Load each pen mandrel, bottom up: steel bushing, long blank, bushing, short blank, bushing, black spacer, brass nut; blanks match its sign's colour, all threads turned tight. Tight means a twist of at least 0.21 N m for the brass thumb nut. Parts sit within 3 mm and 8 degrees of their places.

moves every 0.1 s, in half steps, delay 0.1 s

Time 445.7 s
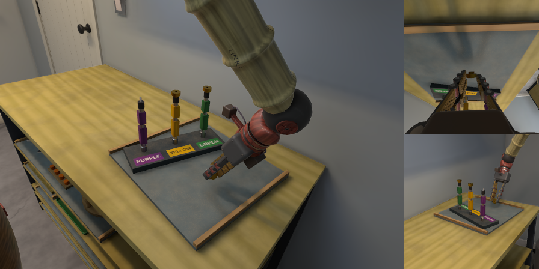C533 R518604372462584539429500430026e468476326

R500504496530504529500
R500506496531504526500
R500512496527504524500
R498522497518504515500
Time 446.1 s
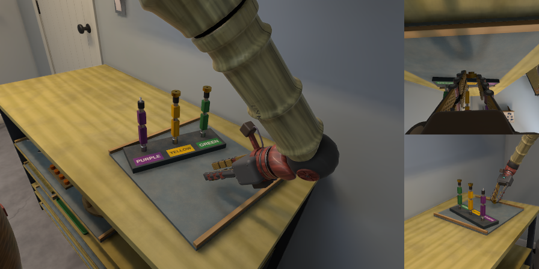C533 R518606371448565555427500432026e476491319

R495532498
R496526500
R496516500
R497506499
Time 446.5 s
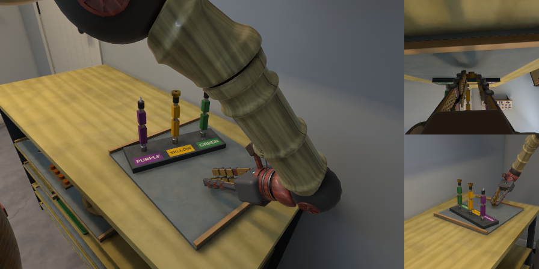C533 R519611370444557561426500433026e480502317

R497500499
hold
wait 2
R496496500500500500517
hold
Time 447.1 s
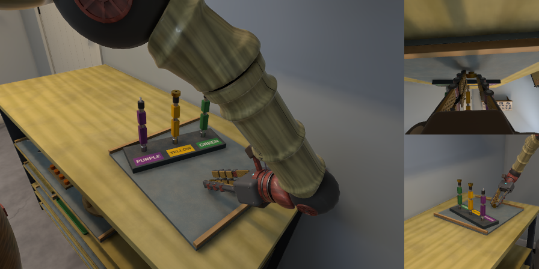C533 R519613371445557561426500433026e480502317

R497496499
hold
hold
hold
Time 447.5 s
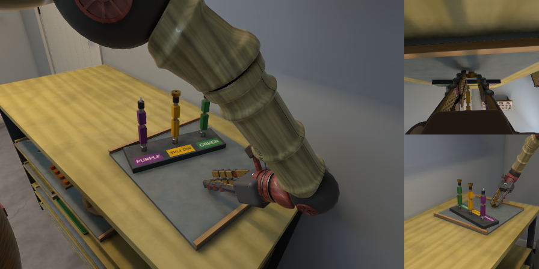C533 R519613371445557561426500433028e480502317

hold
hold
hold
hold
R504484491
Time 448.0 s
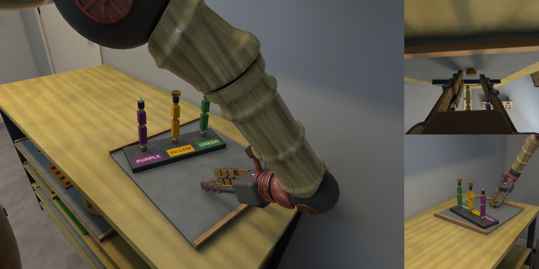C533 R519613371445557561426500433043e480502317

R513472482
R517460477497500495500
R513456482491500491500
R504452491477500479500
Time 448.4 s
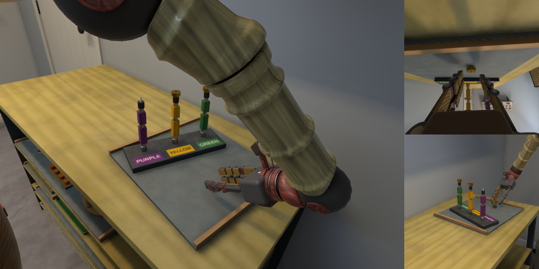C533 R521608367446559560426500433043e480500316

R496454500464500468500
R490456508455498461500
R489460509453498460500
R491464509453498460500
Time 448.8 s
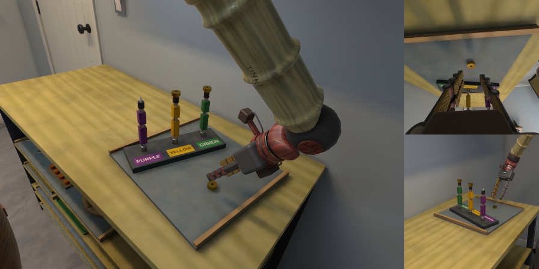C533 R521600368462582543426500433043e471478321

R490466508453500460500
R489468509453500460500
R489466509455498461500
R491468509464498468500
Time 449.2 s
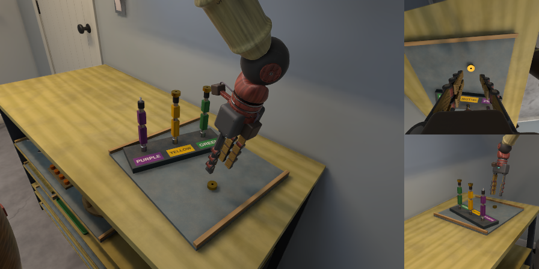C533 R519594369488598514426500433043e455459331

R492476507477498479500
R497486502487500489500
hold
hold
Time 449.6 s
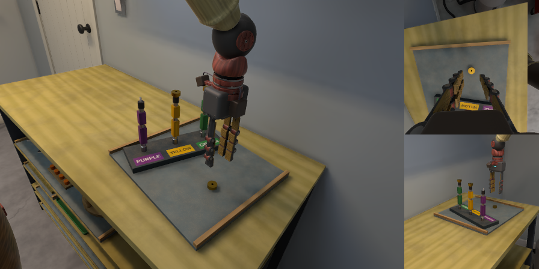C533 R519590371501600499426500433043e447452337

hold
hold
R494504501500474500494
R494512501500448500500
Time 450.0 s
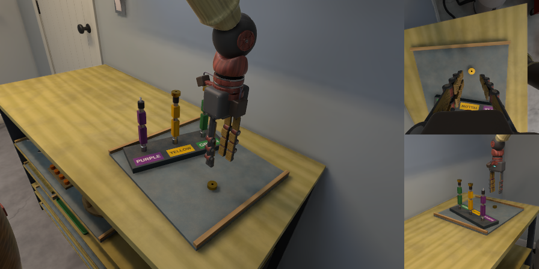C533 R519590371501600499427500432043e446452337

R496518500500432500500
R498514501500428500500
R497512502500426500500
R497510502500426500500
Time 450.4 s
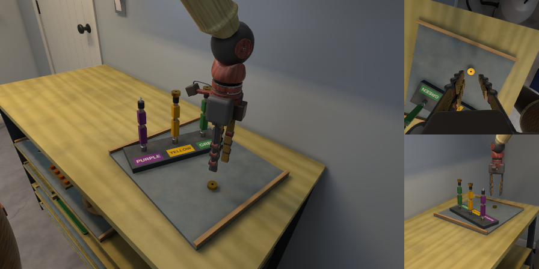C533 R518594371501600499466500406037e448454338

R496510500502426499500
R496510500502426499500
R496510500500426500500
R496510500500428500500
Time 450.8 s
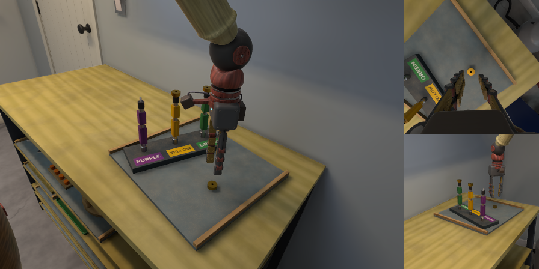C533 R518596371502600500518500402037e448455338

R497510502500428500500
R496510500500426500500
R496512500500426500500
R496514500500428500500
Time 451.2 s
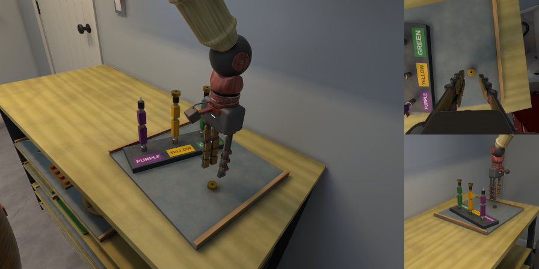C533 R518599372501600501564500423037e449457338

R497518502500436500500
R497524502500448500500
R496524500500470500500
R496520500502488499500
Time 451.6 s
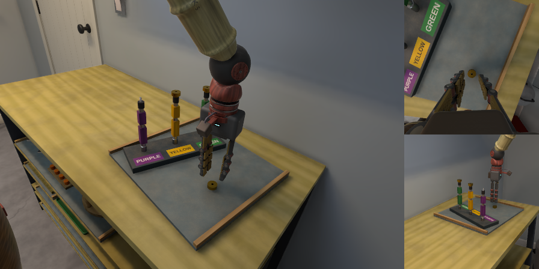C533 R518604372500600501590500456037e451460339

R497508499
R497500499
hold
hold
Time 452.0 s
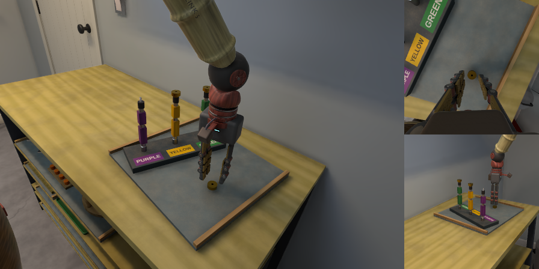C533 R518607372500600501591500458037e452461340

hold
hold
hold
R499496498
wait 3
R497510499497500499500
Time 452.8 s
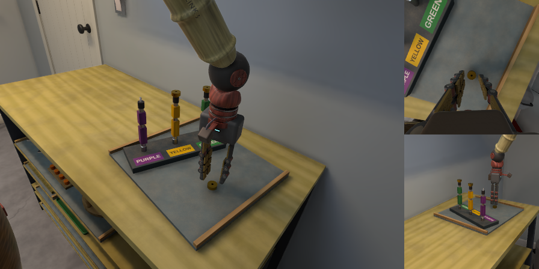C533 R518607372500600501591500457037e452461340

R496524497495500498500
R496534497
R499530498499500498484
R496522497
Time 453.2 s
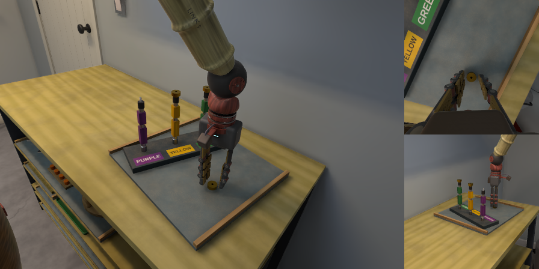C533 R518612372501600499591499457037e454464341

R496512497
hold
hold
hold
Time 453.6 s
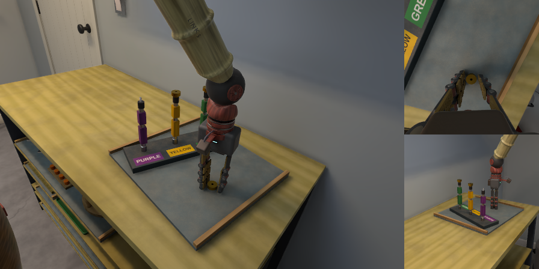C533 R518615372501600499590499457031e455467342

hold
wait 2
R497496499500500500494
hold
hold
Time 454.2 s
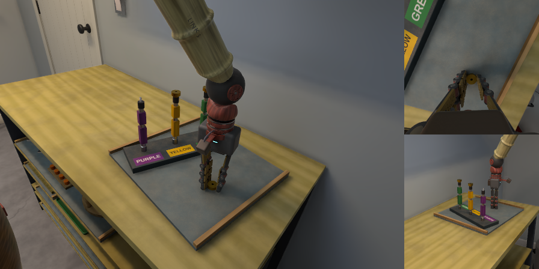C533 R518615372501600499590499457026e455467342

R496478500
R489456504
R474428515500496500500
R456414524500488500500
R442410532500466500500
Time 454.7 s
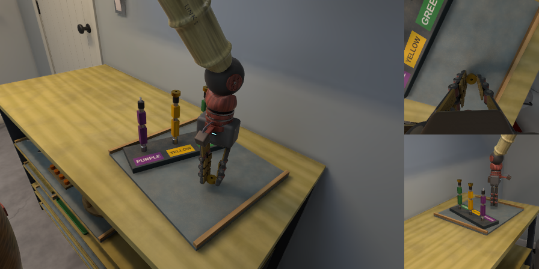C533 R516608373501600499591499458025e451461341

R435416536501444502500
R437426535501430502500
R443432534501426502500
R448438529501424502500
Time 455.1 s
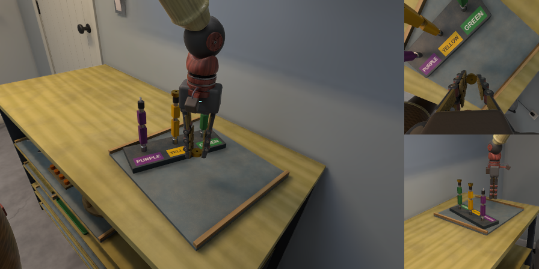C533 R504591380502600500600498490025e439448341

R449440528501424502500
R449440528501424502500
R449440528500424500500
R449442528500424500500
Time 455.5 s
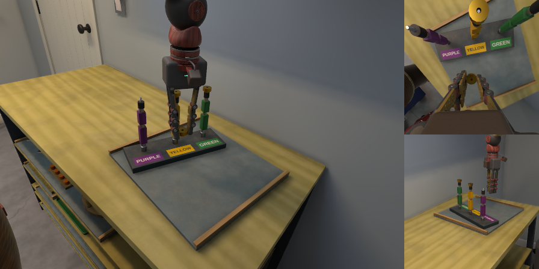C533 R494580386501600501591499542025e429440341

R449442528500426500500
R444442531499426503500
R439444534499428503500
R432458538501434502500
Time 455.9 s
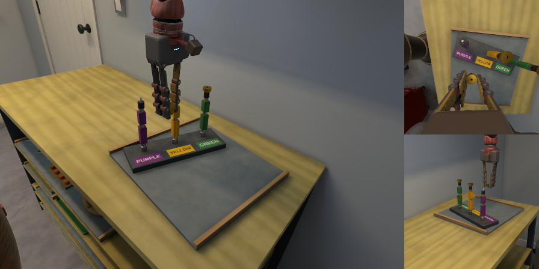C533 R483568392501600501557499582025e420433339

R428472540501446502500
R434486537501464502500
R445498528500482500500
R464504518
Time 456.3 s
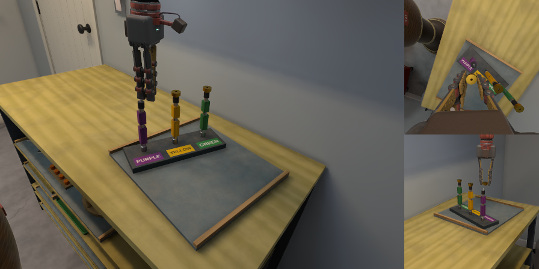C533 R470563399500600501522499598025e412430340

R478502510
hold
R497498499501500502500
hold
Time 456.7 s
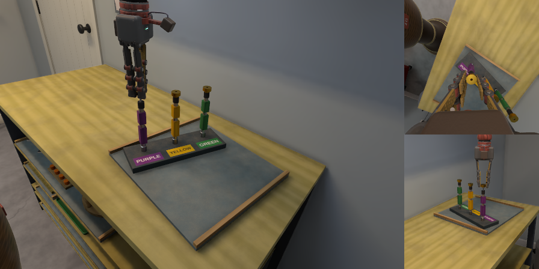C533 R464564402500600501519499598025e409429341

hold
hold
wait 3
R500496496
hold
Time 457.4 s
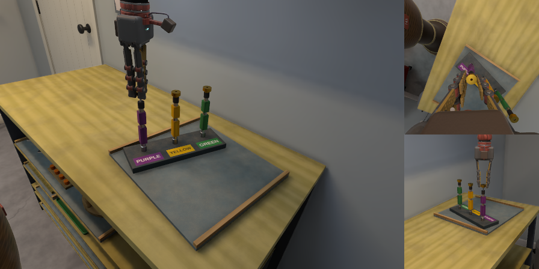C533 R464564402499600501519499598025e410429341

hold
hold
R499498498
R497500499499500498500
R497504499
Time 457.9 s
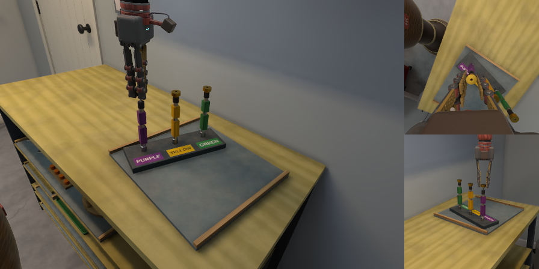C533 R465564402499600501519499598025e410429341

R497506499
R498506497
R498506497
R498506497
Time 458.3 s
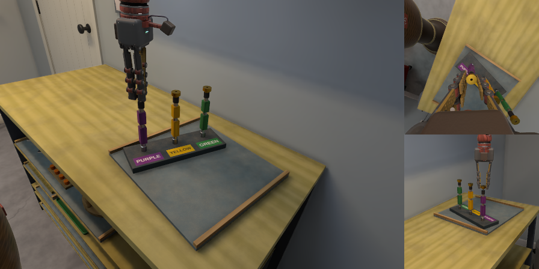C533 R464566402500600500519500598025e410430342

R499506498
R499506498
R498504497
R499496498
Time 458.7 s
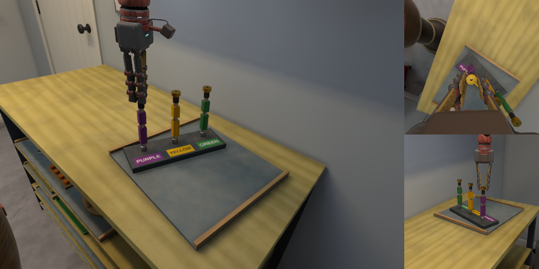C533 R464567402500600501519499598025e411431342

hold
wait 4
R499496498500544500507
R499496498500586500500
R499496498500608500500
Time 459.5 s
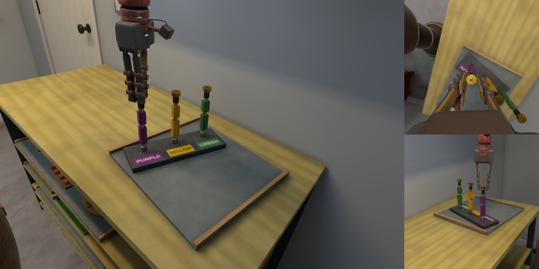C533 R464567402500600500538499593025e411431342

R499496498500610500500
R499496498500610500500
R499496498500610500500
R499496498500610500500
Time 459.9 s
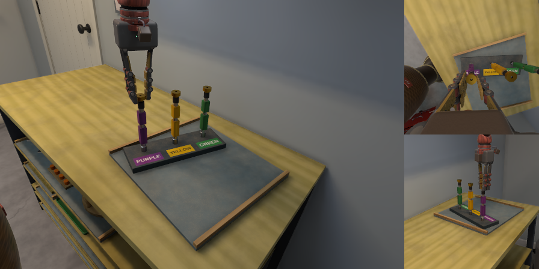C533 R465567402501600500591499541026e410431342

R498496497500610500500
R498498497501610502500
R498498497501612502500
R498498497500612500500
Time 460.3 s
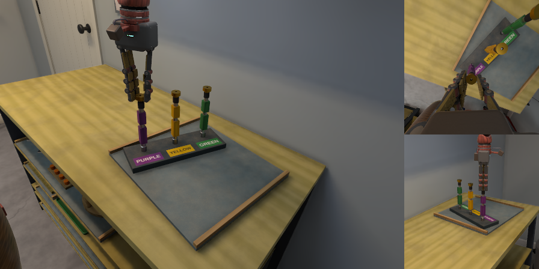C533 R465567402500600500594500466026e411431342

R498498497500610500500
R498498497500610500500
R498498497500610500500
R499498498500610500500
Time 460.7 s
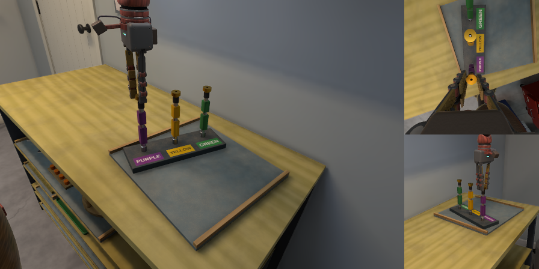C533 R464567402501600500543500410026e411431342

R499498498500610500500
R499498498500610500500
R499498498500610500500
R499498498500612500500
